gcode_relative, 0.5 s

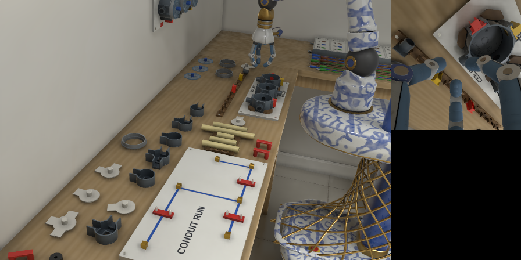R 425 -139 94, -1 0 -100, -35 94 0, 30, tips 0 -23 146, 20 11 146, -20 12 146. Base. Camera 255 1476 655, 22 -84 -49, -96 -28 5

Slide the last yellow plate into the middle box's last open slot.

G91 G1 X60.8 Y15.7 Z-12.3 A0.1 B0.0 C-42.8 S30.0
